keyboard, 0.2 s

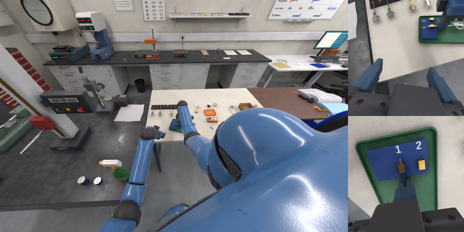R 62 772 663, 0 100 0, 28 0 96, 2. L -115 653 502, 8 74 67, 91 22 -35, 94. Camera 793, 0 71 71, 100 0 0

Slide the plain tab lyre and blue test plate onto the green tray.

R> f3 w1 x2
